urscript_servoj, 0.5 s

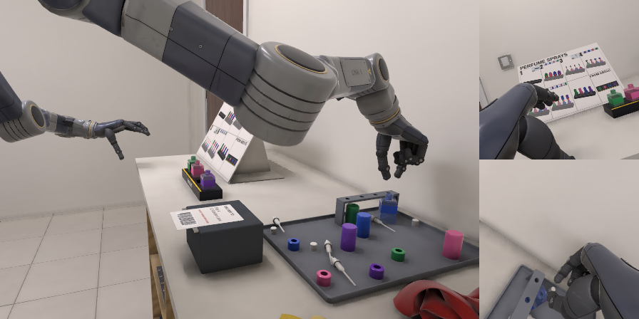R joints 82 63 -76 70 41 -58 35, 494 -611 956, 5 0 -100, 71 -71 4, 6, tips 16 32 123, 16 61 124, 6 44 74, -10 40 66, -21 39 59. L joints 16 43 25 35 65 -90 -84, 604 198 929, 16 -73 -66, -57 48 -66, 96, tips 15 12 123, 21 -106 124, 4 -106 125, -13 -107 122, -28 -104 102. Torso joints 655. Base. Camera -263 -584 1149, 89 39 -24, 41 -91 1
servoj([1.4342, 1.1006, -1.3305, 1.2278, 0.7098, -1.0108, 0.6143]) # right
rq_move(240) # right
set_thumb([0.016, 0.032, 0.123]) # right
set_index([0.016, 0.061, 0.124]) # right
set_middle([0.006, 0.044, 0.074]) # right
set_ring([-0.010, 0.040, 0.066]) # right
set_little([-0.021, 0.039, 0.059]) # right
servoj([0.2864, 0.7480, 0.4294, 0.6102, 1.1386, -1.5788, -1.4705]) # left
rq_move(0) # left
set_thumb([0.015, 0.012, 0.123]) # left
set_index([0.021, -0.106, 0.124]) # left
set_middle([0.004, -0.106, 0.125]) # left
set_ring([-0.013, -0.107, 0.122]) # left
set_little([-0.028, -0.104, 0.102]) # left
set_torso([0.655])
set_base([0.000, 0.000, 0.0000])

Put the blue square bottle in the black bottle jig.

servoj([1.4381, 1.0769, -1.3385, 1.2136, 0.7030, -0.9769, 0.5916]) # right
rq_move(223) # right
set_thumb([0.015, 0.028, 0.124]) # right
set_index([0.015, 0.066, 0.125]) # right
set_middle([0.006, 0.044, 0.075]) # right
set_little([-0.022, 0.039, 0.059]) # right
set_base([0.000, 0.000, 0.0001])
